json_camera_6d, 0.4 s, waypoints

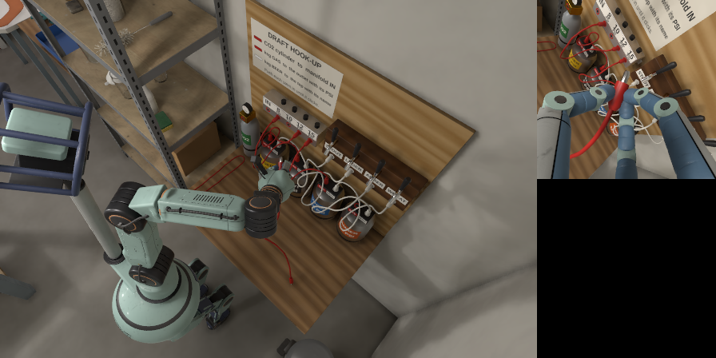R 45 -29 967, 25 -45 86, 97 5 -25, 6, tips 0 -23 145, 6 1 147, -3 2 146. Base. Camera 1444, 0 -49 -87
{"arm": {"position": [0.045, -0.029, 0.967], "rotation": [-0.067, -0.893, -0.446, 0.967, 0.053, -0.251], "gripper": 0.006, "thumb": [0.000, -0.023, 0.145], "index": [0.006, 0.001, 0.147], "middle": [-0.003, 0.002, 0.146]}, "base": [0.000, 0.000, 0.000]}

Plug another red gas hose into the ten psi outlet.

{"arm": {"position": [0.051, -0.040, 1.075], "rotation": [0.266, -0.914, -0.307, 0.945, 0.311, -0.105], "gripper": 0.037, "thumb": [0.000, 0.005, 0.130], "index": [-0.032, -0.018, 0.108], "middle": [0.033, -0.019, 0.108]}, "base": [0.000, 0.000, 0.000]}
